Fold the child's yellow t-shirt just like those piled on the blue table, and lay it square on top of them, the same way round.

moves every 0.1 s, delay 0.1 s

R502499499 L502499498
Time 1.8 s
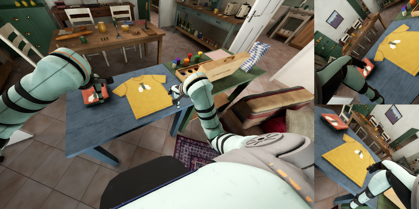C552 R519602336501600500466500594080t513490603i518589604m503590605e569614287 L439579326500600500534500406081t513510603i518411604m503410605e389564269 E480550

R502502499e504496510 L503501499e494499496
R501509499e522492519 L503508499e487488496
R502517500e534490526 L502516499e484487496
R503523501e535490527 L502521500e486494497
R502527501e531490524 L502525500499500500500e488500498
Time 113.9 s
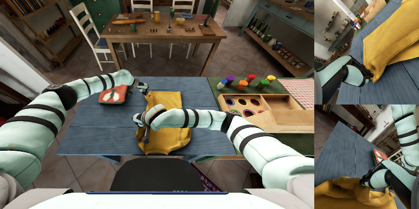C555 R475621302500600500419500559000t511538604i518536603m502542606e568593290 L475638368501600503408502461000t511462603i519459605m503459605e415567302 E500550

L503503495m499498501
L503505495499499501500i501500500
L504505495
L504504495499500500500t500500499
L503503495499500500500i500499500
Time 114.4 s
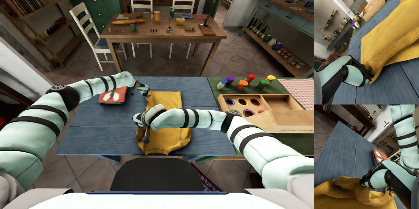C555 R475621302500600500419500559000t511538604i518536603m502542606e568593290 L476641367500600501408500461000t511462603i520459605m502458605e417569302 E500550

Lt501490498i499506498m501505499
Lt502482494i497511494m501508497
Lt503479492i497512494m502509496
Lt504481492
hold
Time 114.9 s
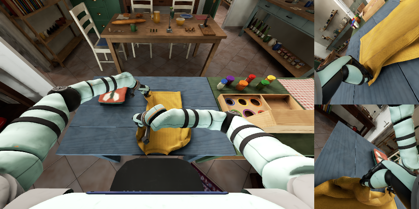C555 R475621302500600500419500559000t511538604i518536603m502542606e568593290 L476642366500600500408500461000t509458603i516462604m501458606e417570302 E500550

Lt505482492i500511494m503509495
L501500498t505482492i500512494
L501501498m503510495
L501501497t505481492i499512494
L501502496
hold
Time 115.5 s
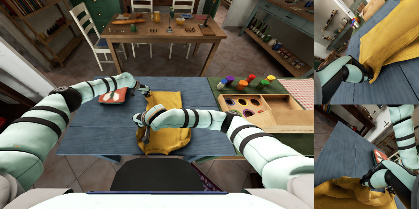C555 R475621302500600500419500559000t511538604i518536603m502542606e568593290 L476643367500600501408500460000t511459604i518462604m506457607e418570302 E500550

Lm498511494
hold
hold
R501499499 L500501498
hold
Lt504481491
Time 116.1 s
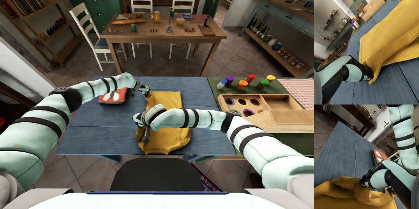C555 R475621302500600500419500559000t511538604i518536603m502542606e568593290 L476643367500600501408500461000t511458604i518461604m504458606e418570302 E500550

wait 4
R500501500 L498501498
R498502501 L496501500
R497503501 L494501501
R497503501 L493501501
R496504502 L492501501
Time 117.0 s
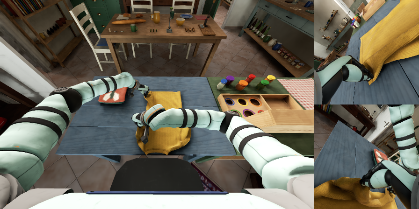C555 R473622302500600500419500559000t511538604i518536603m502542606e567593290 L475643368500600501408500461000t511458604i518461604m504458606e418571302 E500550

R495504502 L491501501
R495504502 L490501502
R495505503 L490501503
R495505503 L490501503
R495505502 L490501503
